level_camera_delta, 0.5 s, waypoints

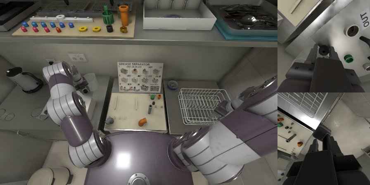R 404 545 194, 0 100 0, 69 0 -72, 42. L -429 718 494, 0 100 0, -77 0 -64, 41. Base. Camera 902, 0 83 55, 100 0 0

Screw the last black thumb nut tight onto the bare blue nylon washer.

R500500500500500500500 L499500499500419500500
